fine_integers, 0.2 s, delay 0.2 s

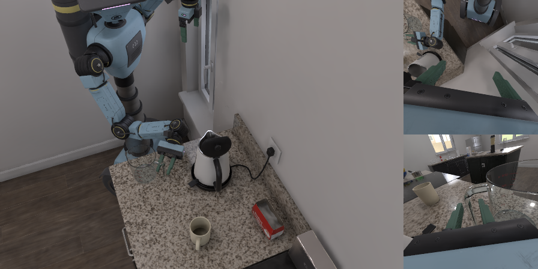R 481 -469 1004, 10 -97 -20, -99 -11 2, 35. L 420 -37 1396, 0 0 -100, 0 100 0, 110. Camera 948 -1164 2250, -25 58 -77, 92 39 0
48149,-46895,100429,14565,-12772,11595,3543,42020,-3690,139579,-28,31403,-22,11000

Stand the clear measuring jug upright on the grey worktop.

48128,-46562,100529,14527,-12787,11632,3544,42026,-3679,139582,-28,31402,-24,11000
